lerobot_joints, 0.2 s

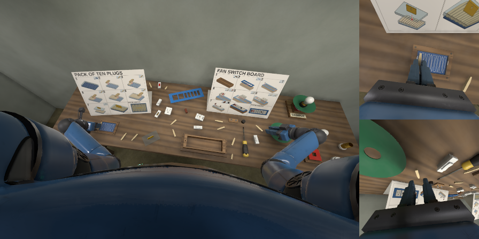R joints 53 22 65 36 -91 -97, 466 -513 70, 43 40 -81, -68 73 0, 22. L joints 59 10 81 22 -80 117, 393 570 47, 42 -2 -91, -4 -100 0, 8. Torso joints 765. Base. Camera 92 7 870, 44 5 -90, 11 -99 0
{"right_j1.pos": 53.1, "right_j2.pos": 21.8, "right_j3.pos": 65.0, "right_j4.pos": 35.6, "right_j5.pos": -91.0, "right_j6.pos": -96.5, "right_grip.pos": 24, "left_j1.pos": 58.5, "left_j2.pos": 10.4, "left_j3.pos": 81.1, "left_j4.pos": 21.8, "left_j5.pos": -79.8, "left_j6.pos": 117.4, "left_grip.pos": 9, "t1.pos": 765.1, "forward.pos": 0.0, "left.pos": 0.0, "turn_left.pos": 0.0}

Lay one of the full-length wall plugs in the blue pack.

{"right_j1.pos": 53.2, "right_j2.pos": 21.8, "right_j3.pos": 65.1, "right_j4.pos": 35.7, "right_j5.pos": -91.1, "right_j6.pos": -96.6, "right_grip.pos": 24, "left_j1.pos": 57.2, "left_j2.pos": 11.2, "left_j3.pos": 78.8, "left_j4.pos": 19.8, "left_j5.pos": -78.8, "left_j6.pos": 118.3, "left_grip.pos": 8, "t1.pos": 765.1, "forward.pos": 0.0, "left.pos": 0.0, "turn_left.pos": 0.0}
